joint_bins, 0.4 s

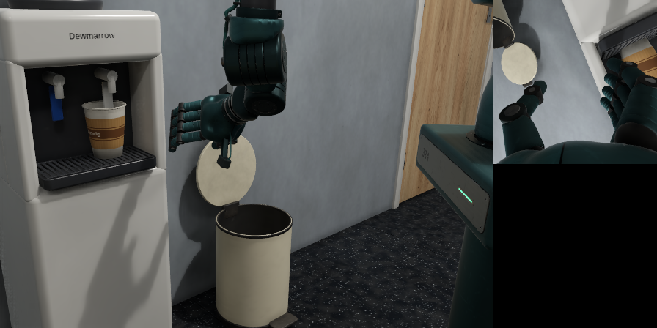R joints 8 59 128 47 -47 -4, 569 -261 722, 60 -59 -54, 80 49 36, 85, tips 0 -52 145, 35 51 146, 12 51 146, -12 51 146, -35 51 146. Camera 396 710 990, 6 -95 -31, -100 -7 2

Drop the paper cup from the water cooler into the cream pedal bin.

100 135 86 136 170 89 173 128 128 128 128 128 128 128 128 128 128 128 128 128 128 128
